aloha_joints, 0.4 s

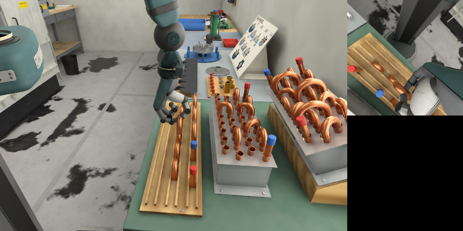R joints 12 44 121 15 -159, 462 -114 111, 50 -33 -80, -67 43 -60, 1, tips 18 34 105, 18 57 108, 7 44 63. Torso joints 847. Base. Camera 194 -584 468, 39 75 -53, 89 -46 -1
[0.213, 0.774, 2.107, 0.263, -2.779, 0.01, 0.018, 0.034, 0.105, 0.018, 0.057, 0.108, 0.007, 0.044, 0.063, 0.847, 0.000, 0.000, 0.000]

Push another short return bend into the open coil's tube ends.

[0.235, 0.865, 1.705, 0.573, -2.800, 0.00, 0.020, 0.052, 0.096, 0.022, 0.039, 0.096, 0.007, 0.044, 0.063, 0.847, 0.000, 0.000, 0.000]
